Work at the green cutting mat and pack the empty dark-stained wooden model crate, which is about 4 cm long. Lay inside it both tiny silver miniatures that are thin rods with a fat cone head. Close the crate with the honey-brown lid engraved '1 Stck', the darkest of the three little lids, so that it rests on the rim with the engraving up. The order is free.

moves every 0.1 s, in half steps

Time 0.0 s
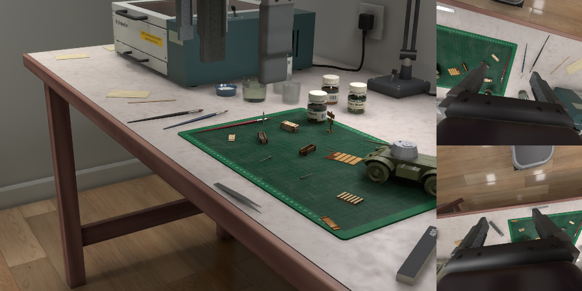C522 R507535391500600501445500583094e471419381 L492551497499600500445500583094e448443478

R498498500 L498498500
R498502500 L498502500
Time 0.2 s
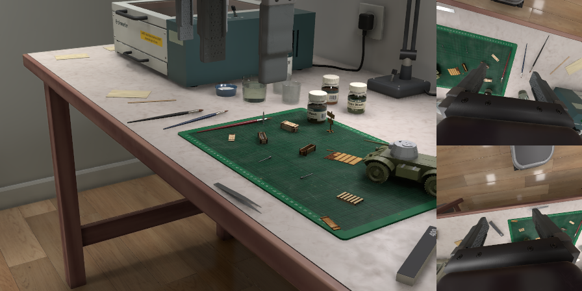C522 R507535391500600501445500583094e471419381 L492551497499600500445500583094e448443478

R498514500e500518500 L498514500e500518500
R498532498e500534500 L498532498e500534500
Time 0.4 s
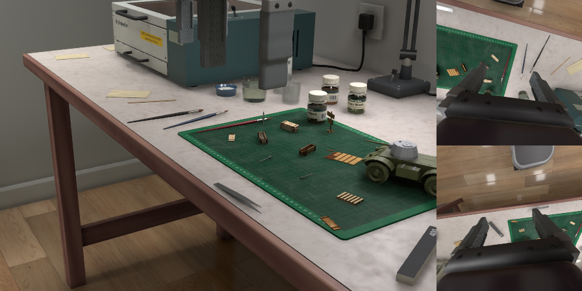C522 R507537391500600501445500583094e471420381 L492554497499600500445500583094e448444478

R496546499e502546502 L498544498e502546500
R498550500e507548503 L498550500e502550502
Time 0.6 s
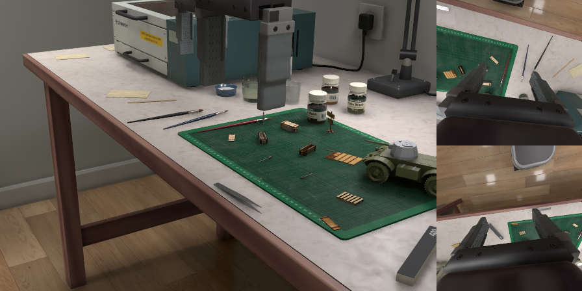C522 R506543391500600501445500583094e471425381 L492559497499600500445500583094e449449478

R498548500e504548501 L498548500e502550502
R498544500e502544500 L498544500e500546500
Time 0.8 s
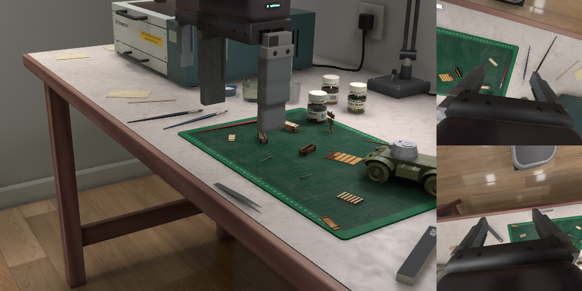C522 R507548391500600501445500583094e472430381 L492564497499600500445500583094e449454478

R498540498e500544500 L498540500e500544500
R498540498e500544500 L498542500e500544500
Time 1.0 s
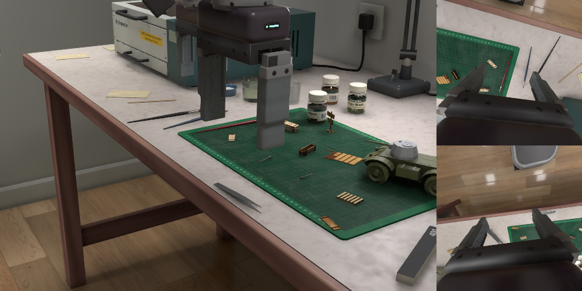C522 R507552391500600501445500583094e472435381 L492569497500600500445500583094e449459478

R498540500e500542500 L498540498e500544500
R498536500e498540500 L498536498e498540500
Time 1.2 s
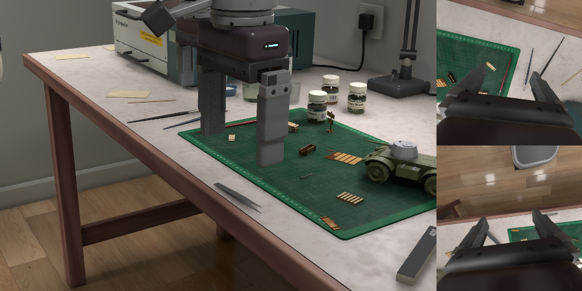C522 R507557391500600501445500583094e472439381 L492573497499600500445500583094e449464478

R498526500e494534499 L498526500e498534498
R498512500e494518499 L498512500
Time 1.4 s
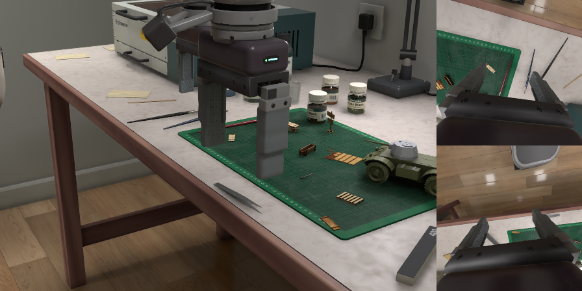C522 R507560391500600501445500583094e471443381 L492576497499600500445500583094e448467478

hold
hold
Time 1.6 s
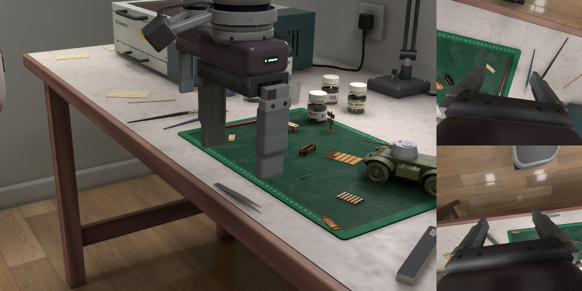C522 R507559391500600501445500583094e471444381 L492576497500600500445500583094e448468478

hold
hold
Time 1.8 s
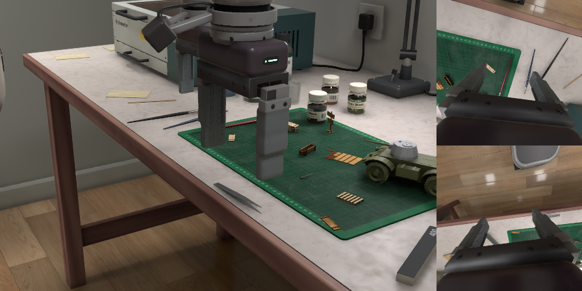C522 R507559391500600501445500583094e471444381 L492576497499600500445500583094e448468478

R504504514500498500460
R512508531500496500460
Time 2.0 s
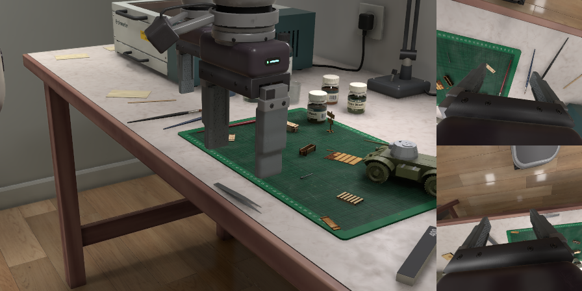C522 R507560393500600501444500583070e471444382 L492576497499600500445500583094e448468478

R524514553500496500460
R532520570500494500469
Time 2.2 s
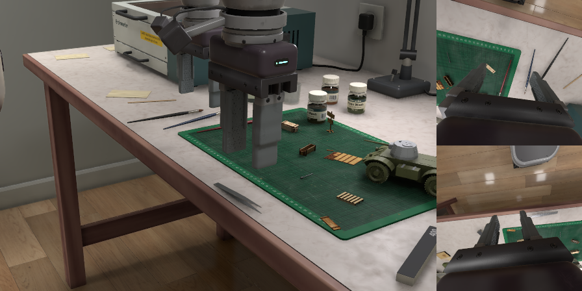C522 R510562399500600500443500582030e474446385 L492576497500600500445500583094e448468478

R540524583500492498500
R541526587500492498500
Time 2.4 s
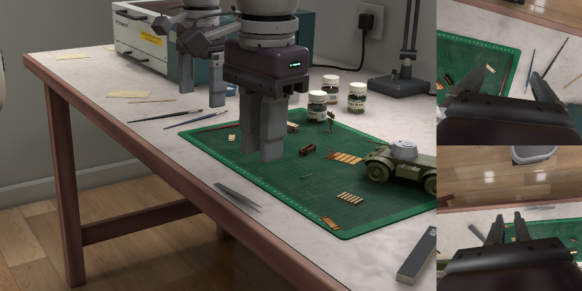C522 R515565409500600500440500580024e478450390 L492576497499600500445500583094e448468478

R543526589502492498500
R541528589502492500500
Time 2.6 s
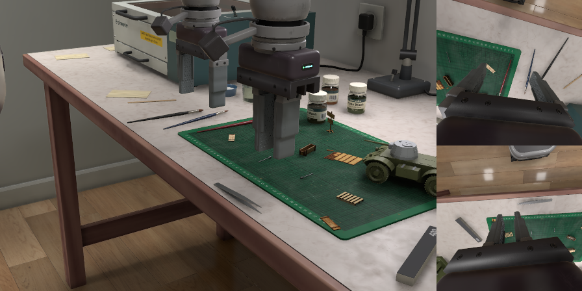C522 R520568418500600500438500578024e481455396 L492576497500600500445500583094e448468478

R541530589502492500500
R543532587502492498500
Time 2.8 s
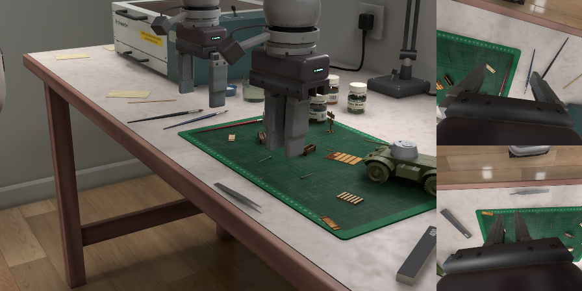C522 R524571427499600499436500577024e485461402 L492576497500600500445500583094e448468478

R542534585502492498500
R540536583502492498500
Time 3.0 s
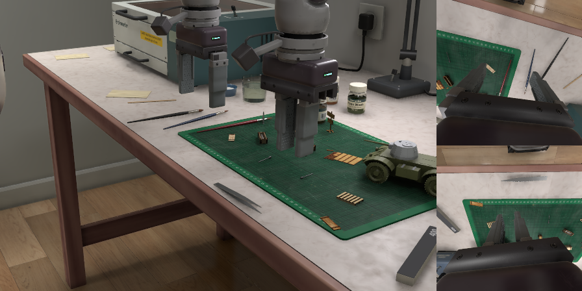C522 R528575436499600499433500575024e487467407 L492576497500600500445500583094e448468478

R535538574502492498500
R529538561502494498500
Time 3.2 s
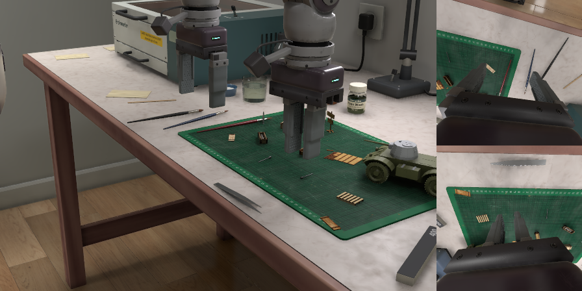C522 R532579444500600499431500573024e490475412 L492576497500600500445500583094e448468478

R518532540502496500500
R509524519502496500500
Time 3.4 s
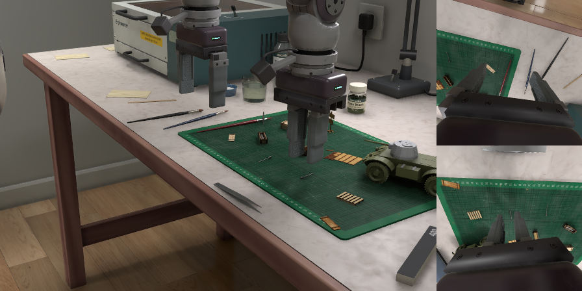C522 R534583448499600499430500572024e491481415 L492576497500600500445500583094e448468478

R503512506
hold
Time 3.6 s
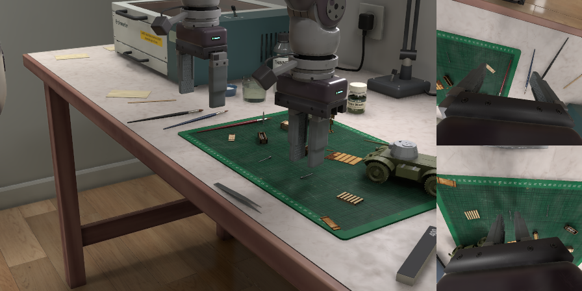C522 R534584448499600500430500571024e492483415 L492576497499600500445500583094e448468478

R500498500
hold
hold
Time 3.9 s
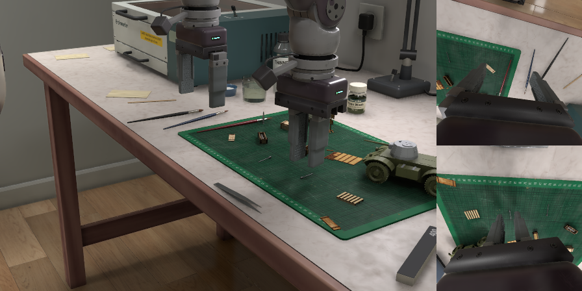C522 R534584448500600500430500571024e492483415 L492576497499600500445500583094e448468478

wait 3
R498496498
hold
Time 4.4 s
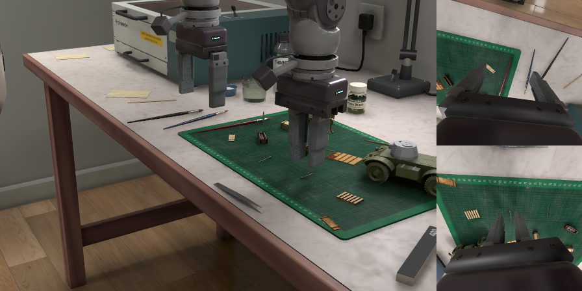C522 R534584448500600500430500571024e492483415 L492576497499600500445500583094e448468478

R498496498
hold
hold
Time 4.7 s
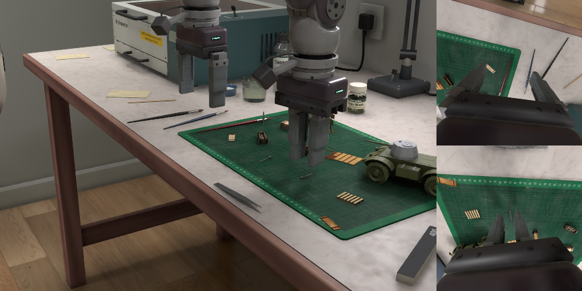C522 R534583448500600500430500571024e492482415 L492576497499600500445500583094e448468478

R498504500500502500497
R498512500
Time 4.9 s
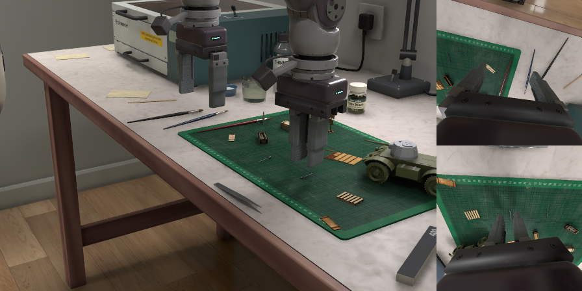C522 R534584448500600500430500572021e492483415 L492576497499600500445500583094e448468478

R498520502500504500497
R498524502500504498500
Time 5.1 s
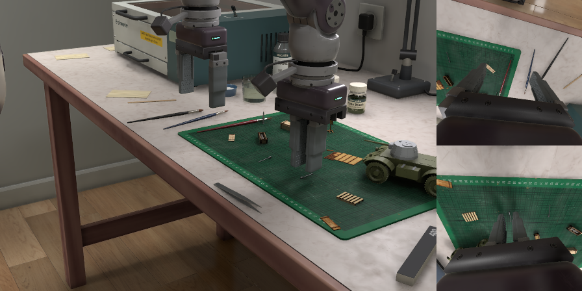C522 R534587449500600500432500573018e492485416 L492576497499600500445500583094e448468478

R498522502500504498497
R498518500500502500500
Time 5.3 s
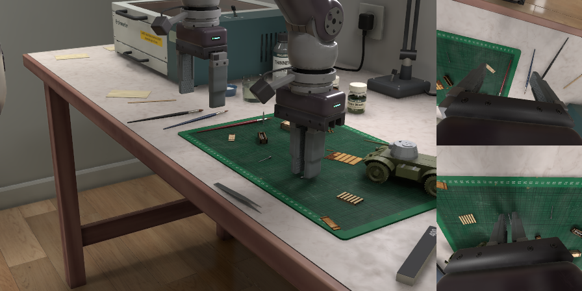C522 R534589449500600500432500574015e492487416 L492576497499600500445500583094e448468478

R498510500
R498506498
